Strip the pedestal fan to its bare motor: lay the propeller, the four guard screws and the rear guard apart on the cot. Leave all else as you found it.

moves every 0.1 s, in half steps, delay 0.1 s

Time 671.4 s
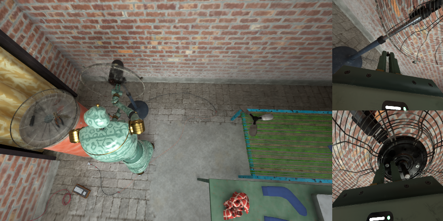C566 R353842479503499600410456502009e408834379 L337911437512524596573432508009e297847346

R500498500499502393500e510490517
R500498500500502388500
R502498501500502388500
R502498501500502388500
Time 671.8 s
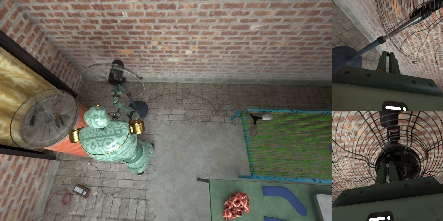C566 R353842479503499600406533503009e410832382 L337911437512524596573432508009e298847346

R503498500500502388500e512488521
R503498500500502388500
R503498500500502388500
R503498500500504388500
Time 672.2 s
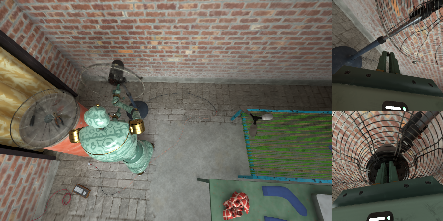C566 R353842479502499600462592502009e412830386 L337911437512524596573432508009e297847346

R503498500500504388500
R503498500500502388500e507482520
R503498500498502390500
R504498501498502390500
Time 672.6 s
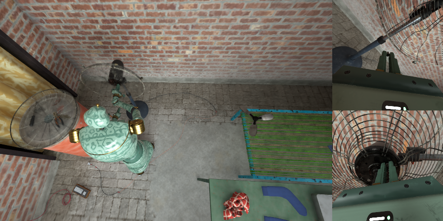C566 R353842479502499600543590500009e414826390 L337911437512524596573432508009e297847346

R504496501500502388500
R504496501501502390500e503478520
R504496501501502390500
R504496501500502388500
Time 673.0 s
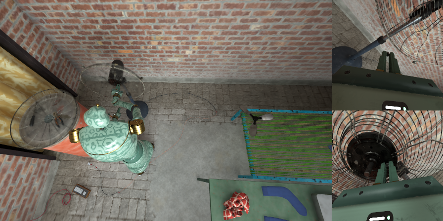C566 R353842479502499600592538498009e414823393 L337911437512524596573432508009e298847346

R502496501500504388500
R502496501501502390500
R502496501500502388500e499472519
R502498501500502388500
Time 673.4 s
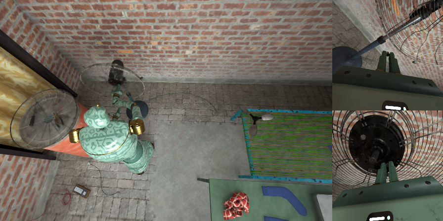C566 R353842479503499600590457497009e414819395 L337911437512524596573432508009e298847346

R502498501500502388500
R502498501498502390500
R502498501498502390500
R502498501498502397500e492470511
